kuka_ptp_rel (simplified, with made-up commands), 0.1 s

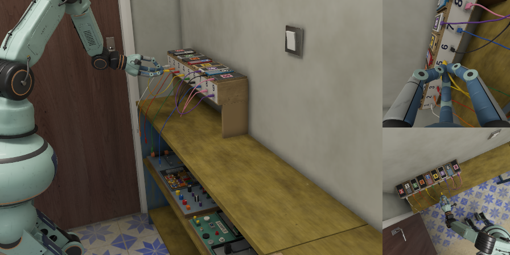R joints -40 36 111 -121 60 -17, 570 258 1007, 94 -17 -31, -27 22 -94, 0, tips 0 -6 147, 7 4 148, -7 4 147. Torso joints 277. Base. Camera -29 -1444 1460, 37 85 -37, 91 -41 -5

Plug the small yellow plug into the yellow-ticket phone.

PTP_REL {A1 1.42, A2 1.23, A3 -1.85, A4 -1.83, A5 0.03, A6 -2.70}
GRIP(0.1)
